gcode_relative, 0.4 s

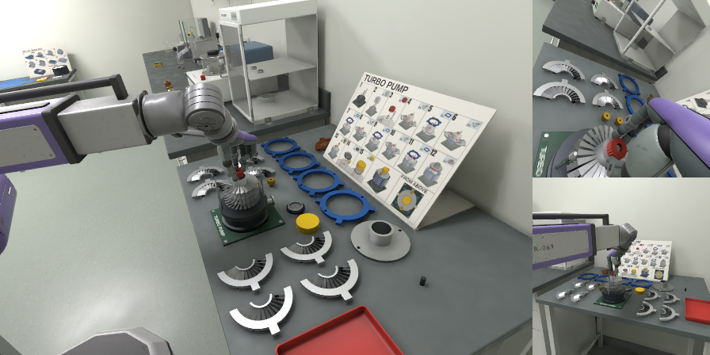R 640 -192 152, 0 -1 -100, 75 66 -1, 24, tips 15 27 122, 24 65 123, 7 67 123, -9 31 78, -18 32 70. Base. Camera 401 -760 516, 41 73 -54, 83 -54 -11

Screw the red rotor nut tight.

G91 G1 X0.2 Y0.4 Z0.2 A-0.3 B0.1 C-23.5 S3.7
M100 (thumb) 4.3 31.8 -15.2
M100 (index) -2.8 -18.8 -6.1
M100 (middle) -1.1 -14.4 -7.0
M100 (ring) 0.1 -1.2 -2.5
M100 (little) 1.7 -1.2 -4.2
